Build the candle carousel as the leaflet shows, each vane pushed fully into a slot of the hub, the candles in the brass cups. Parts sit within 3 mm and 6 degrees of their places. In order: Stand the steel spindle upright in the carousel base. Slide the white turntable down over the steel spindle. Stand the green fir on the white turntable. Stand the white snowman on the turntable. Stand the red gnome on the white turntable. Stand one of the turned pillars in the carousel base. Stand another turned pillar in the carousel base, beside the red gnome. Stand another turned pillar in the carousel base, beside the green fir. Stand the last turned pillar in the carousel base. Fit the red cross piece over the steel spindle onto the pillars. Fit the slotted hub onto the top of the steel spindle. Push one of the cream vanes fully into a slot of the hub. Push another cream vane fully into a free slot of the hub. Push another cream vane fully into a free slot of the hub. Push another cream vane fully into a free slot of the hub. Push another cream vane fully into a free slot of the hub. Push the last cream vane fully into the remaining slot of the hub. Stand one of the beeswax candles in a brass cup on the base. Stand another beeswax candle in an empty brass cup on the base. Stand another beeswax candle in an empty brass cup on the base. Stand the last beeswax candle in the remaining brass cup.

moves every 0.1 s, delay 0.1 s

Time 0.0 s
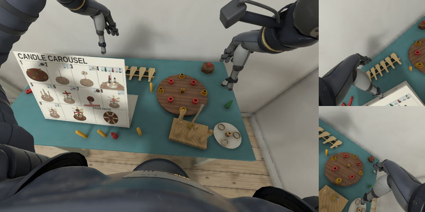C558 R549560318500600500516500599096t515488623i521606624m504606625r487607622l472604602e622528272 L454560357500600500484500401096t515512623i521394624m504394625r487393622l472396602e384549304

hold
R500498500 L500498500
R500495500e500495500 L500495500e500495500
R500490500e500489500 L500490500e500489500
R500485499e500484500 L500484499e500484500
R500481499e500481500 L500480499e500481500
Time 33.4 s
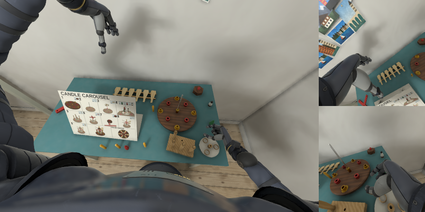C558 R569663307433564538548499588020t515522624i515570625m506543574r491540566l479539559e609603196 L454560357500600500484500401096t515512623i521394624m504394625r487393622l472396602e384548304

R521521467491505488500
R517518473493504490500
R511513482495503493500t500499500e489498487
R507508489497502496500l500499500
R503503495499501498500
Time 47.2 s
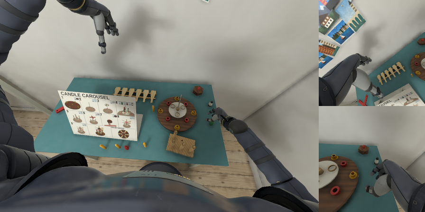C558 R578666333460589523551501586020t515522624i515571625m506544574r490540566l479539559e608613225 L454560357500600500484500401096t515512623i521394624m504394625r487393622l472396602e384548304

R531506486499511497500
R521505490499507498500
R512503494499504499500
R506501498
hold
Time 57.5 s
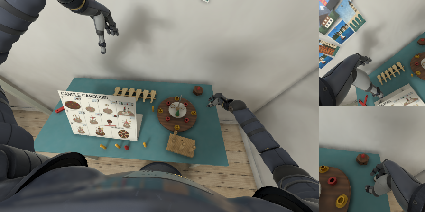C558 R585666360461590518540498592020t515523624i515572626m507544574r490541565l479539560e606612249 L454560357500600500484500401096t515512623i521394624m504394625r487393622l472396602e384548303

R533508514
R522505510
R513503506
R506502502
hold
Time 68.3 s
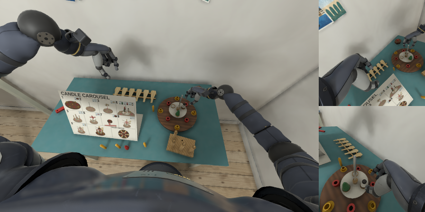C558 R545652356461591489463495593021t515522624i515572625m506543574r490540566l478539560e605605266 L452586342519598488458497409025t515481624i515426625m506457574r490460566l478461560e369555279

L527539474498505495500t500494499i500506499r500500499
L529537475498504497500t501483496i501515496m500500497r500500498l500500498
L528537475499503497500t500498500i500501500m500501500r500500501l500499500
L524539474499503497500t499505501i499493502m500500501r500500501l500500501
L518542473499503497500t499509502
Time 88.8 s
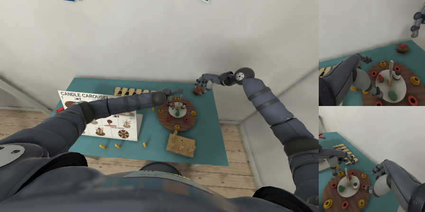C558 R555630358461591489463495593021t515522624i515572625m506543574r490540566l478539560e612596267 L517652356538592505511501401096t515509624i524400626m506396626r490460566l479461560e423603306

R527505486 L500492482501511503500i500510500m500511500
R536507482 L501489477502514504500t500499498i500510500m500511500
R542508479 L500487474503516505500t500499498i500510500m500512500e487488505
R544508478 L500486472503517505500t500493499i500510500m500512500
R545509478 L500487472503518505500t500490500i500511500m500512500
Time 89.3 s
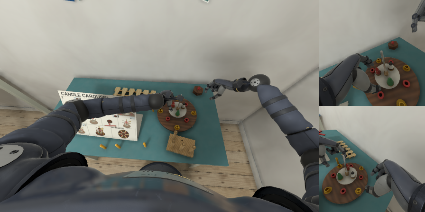C558 R571633350461591489463495593021t515522624i515572625m506543574r490540566l478539560e619594257 L517647346533594501489505401064t515496625i524418626m506416626r490460566l479461560e418599307

R545509478 L501487472502518505500t500489500i500506500m500511500
R544508479 L501487471502517505500t500489500i500506500m500506500
R538507482e510490483 L503487471502517505500t500490500m500503500
R531506485 L506488471503518505500t500497499i500505499m500504499
R521505490 L511488471503518505500t501488497i499508498m500508497r500499498l500499498e507489511
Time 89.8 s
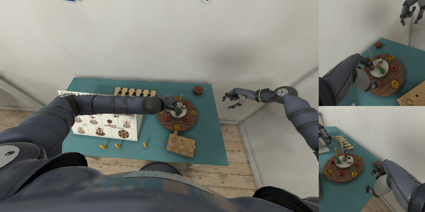C558 R595637339460591489463495593021t515522624i515572625m506543574r490540566l478539560e626589244 L517640330523597497457507410035t515480625i524430626m506430626r490460566l479461560e414594309

R512503494 L515489470502518505500t500498499i500501499m500501499r499500500l500499500e514490513
R506501497 L518491470502517505500t501491499i500503499m500502499r500500499l500500499e519493512
L519495468502517505500t500503502i501496501m500496502r500500501l501500501e522496510
L516500466502517505500r500500501e522498508
L513505464503518505500
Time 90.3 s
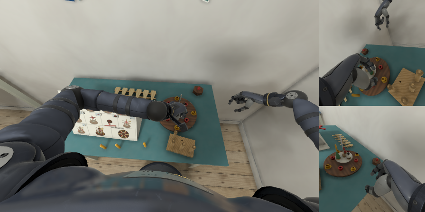C558 R601639336460591489463495593021t515522624i515572625m506543574r490540566l478539560e627588241 L525635313512599496429506430023t516472623i524434624m506434624r490460565l479461559e421590315

L510510463503518505500
L507513464502517505500
L505513467502514504500
L505510472502512503500e515503501
L503507481501509502500
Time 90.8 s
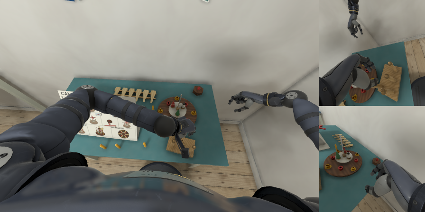C558 R601639336461591489463495593021t515522624i515572625m506543574r490540566l478539560e627588241 L529640294502600499411501455030t515476625i524431625m506431626r490460566l479461560e432592316

L502505489500505501500
L501503495500502501500
hold
L499499500
hold
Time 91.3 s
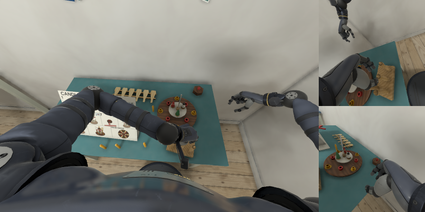C558 R601639336461591489463495593021t515522624i515572625m506543574r490540566l478539560e627588241 L530643288499600500407499464030t515476625i524431625m506431626r490460566l479461560e435592316

L500500500
L500503500
L500507500
L499512500
L499516500
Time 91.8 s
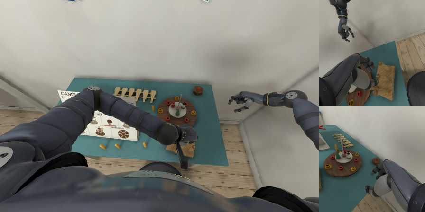C558 R601639336460591489463495593021t515522624i515572625m506543574r490540566l478539560e627588241 L530644288499600500407499464030t515476625i524431625m506431626r490460566l479461560e435593316

L499517500
L499517500
L499514500500500499500
L499509500
L499504500
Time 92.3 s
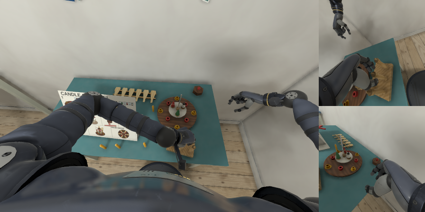C558 R601639336460591489463495593021t515522624i515572625m506543574r490540566l478539560e627588241 L530653288500600500407500464030t515476625i524431625m506431626r490460566l479461560e433597313

hold
hold
Lt500493500i500505500m500506500
hold
Lt500493500i500505500m500506500
Lt500494500i500505500m500506500
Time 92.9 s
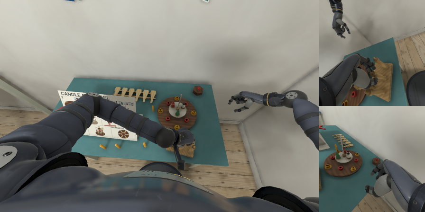C558 R601639336460591489463495593021t515522624i515572625m506543574r490540566l478539560e627588241 L530654288500600500407500464021t515471625i524435625m506436626r490460566l479461560e433598312

Lt500495500i500505500m500506500
Lt500495500i500505500m500506500
Lt499499499i500506500m500501499
Lt500494498i499502499m500503498r500500499l500500499
Lr500500498l500500498
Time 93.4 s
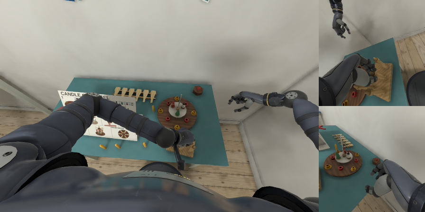C558 R601639336460591489463495593021t515522624i515572625m506543574r490540566l478539560e627588241 L530654288500600500407500464012t515468625i525441626m506441626r490460566l479461560e433598312

Li499500499r500500497l500500497
L500498500
L500494500
L500488500r500499498l500500499e503492506
L500483500
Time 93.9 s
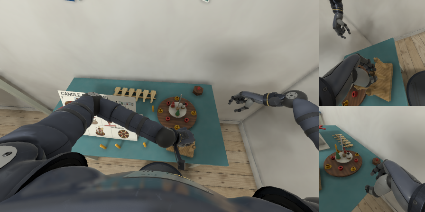C558 R601639336460591489463495593021t515522624i515572625m506543574r490540566l478539560e627588241 L530653288500600500407500464011t515467625i524440625m506441626r490460563l479461557e433597313

L500482500
L500486499
L500491499
L500496500
hold
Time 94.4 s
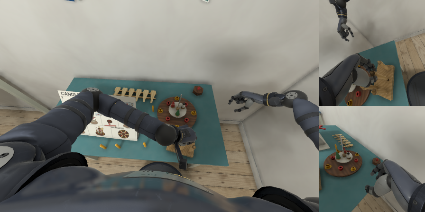C558 R601639336460591489463495593021t515522624i515572625m506543574r490540566l478539560e627588241 L530645288500600500407500464011t515467625i524440625m506441626r490459561l478461556e434594315

hold
L504499503
L509498506
L518496511500498500500
L526494516500497500500
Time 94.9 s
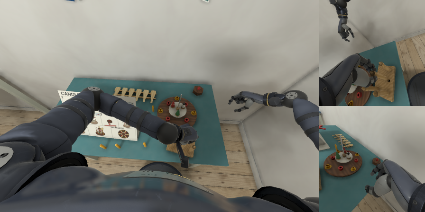C558 R601639336461591489463495593021t515522624i515572625m506543574r490540566l478539560e627588241 L532644289500600500407500464011t515467625i524440625m506441626r490459561l478461556e436593316

L534492521500496500500
L539491526500495500500e534490505
L539491530500495500500e533488505
L536492534500496500500e528489503
L525493542500497499500e517489504
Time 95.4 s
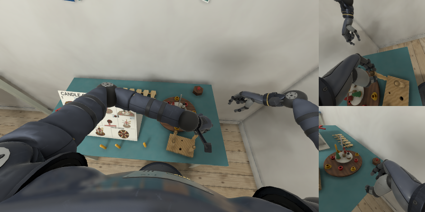C558 R601639336461591489463495593021t515522624i515572625m506543574r490540566l478539560e627588241 L550641302500600500410499457011t515467625i524440625m506441626r490459561l478461556e451589318

L513495548501497499500e505487506
L501498551
L494499551500498499500
L490500551500496499500
L489500551501495500500
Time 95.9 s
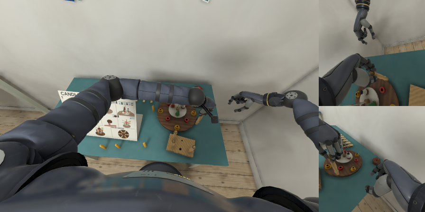C558 R601639336461591489463495593021t515522624i515572625m506543574r490540566l478539560e627588241 L556639327500600500412500452011t515467625i524440625m506441626r490459561l478461556e454583321

L488500551501494500500e495491504
L487500549501492500500e496491504
L486500546501491500500
L486501542500491500500
L489506532500493500500
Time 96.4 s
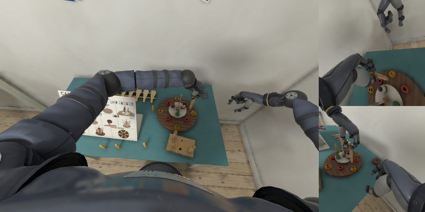C558 R601639336460591489463495593021t515522624i515572625m506543574r490540566l478539560e627588241 L550639355500600500419500441011t515467625i524440625m506441626r490459561l478461556e452579323

L493511521501495500500
L497512510
L499510503
L500506500
hold
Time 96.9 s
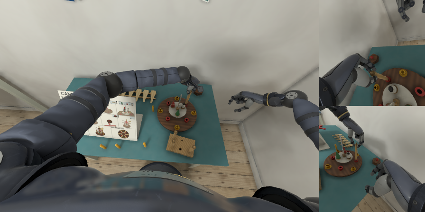C558 R601639336460591489463495593021t515522624i515572625m506543574r490540566l478539560e627588241 L546644365500600501424500435011t515467625i524440625m506441626r490459561l478461556e453581322

hold
hold
L499500500500499499500
L498500500
L498501500
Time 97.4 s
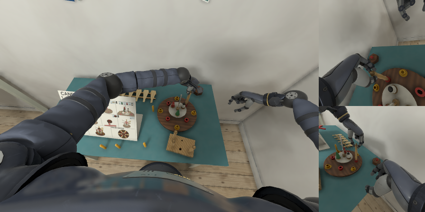C558 R601639336460591489463495593021t515522624i515572625m506543574r490540566l478539560e627588241 L546644365500600501424501435011t515467625i524440625m506441626r490459561l478461556e453581322

L500502500
L500503500
L500504499
hold
hold
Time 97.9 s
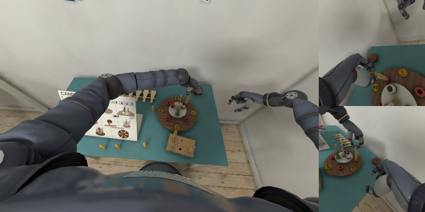C558 R601639336460591489463495593021t515522624i515572625m506543574r490540566l478539560e627588241 L546646365500600501424501435011t515467625i524440625m506441626r490459561l478461556e453582322

hold
L500503500
L501507500
L501509500
L500508500
hold
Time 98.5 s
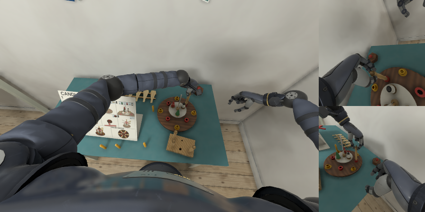C558 R601639336460591489463495593021t515522624i515572625m506543574r490540566l478539560e627588241 L546648365500600501424501435011t515467625i524440625m506441626r490459561l478461556e454584321

hold
hold
Lt501496499m500502499
Lt500499500i500501500m500501500
Lt500501500i500499500m500499500
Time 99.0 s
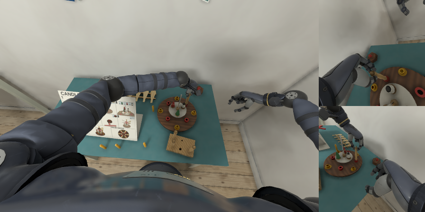C558 R601639336460591489463495593021t515522624i515572625m506543574r490540566l478539560e627588241 L546649365500600501424501435011t516467625i524440625m506441626r490459561l478461556e454584321

Lt500502500i500498500m500498500
Lt500503500i500496500m500496500
Lt500504500i500495500m500495500
Lt500508500i500493500m500492500r500500502l500500502
L500500500t500506500r500501503
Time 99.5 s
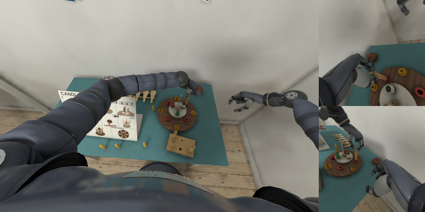C558 R601639336460591489463495593021t515522624i515572625m506543574r490540566l478539560e627588241 L546649365500600501424501435021t515471625i524435626m506436626r490459561l478461556e454584321

Lr500501503
L500500500r500500502l500500502
Lr500500502
Ll501500501
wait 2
Rt500499501i500501501
Rt500492502i501510502m500501510
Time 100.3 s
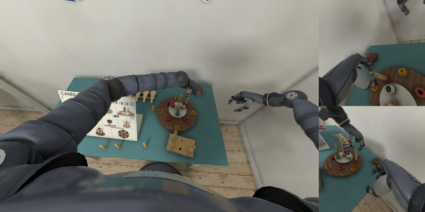C558 R601639336460591489463495593021t515522624i515572625m506543574r490540566l478539560e627588241 L546649365501600501424501435031t515476625i524431626m506431626r490460566l479461559e454584321

Rt500480502i502520502m499515535
Rt500472499i505527499m499537547
Rt500475497i506522497m501557537
Ri506512497m501543515
Rm501526501
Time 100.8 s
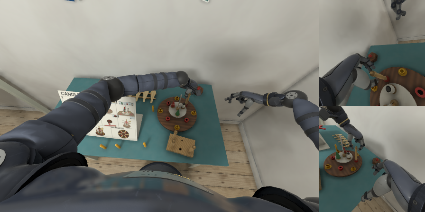C558 R601639336460591489463495593089t515491624i521602625m506589626r490540566l478539560e627588241 L546649365501600501424501435031t515476625i524431626m506431626r490460566l479461559e454584321

Rm500511499
hold
hold
R495500498500499500500t500513501i500492501m500490500 L500495500
R489500496501497499500t500516501i500488501m500488500 L500489500
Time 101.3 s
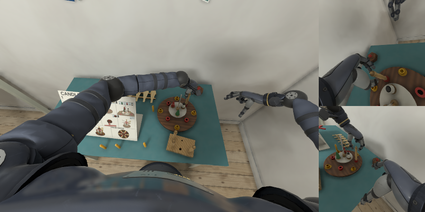C558 R601639336460591489463495593096t515488623i524605625m506606625r490540566l478539560e627588241 L546649365500600501424501435031t515476625i524431626m506431626r490460566l479461559e454584321

R481501492502495498500t500514501i500487501m500489500 L499479500e495487506
R472501489503492497500t500512500i500489500m500488500 L498472499
R462501485503490495500t500513500i500489500m500488500 L492469498501499500500
R455501483504489494500t500513500i500491500m500488500 L484469496501498499500
R452501481505488495500t500511500i500490500m500488500 L473467494502497497500
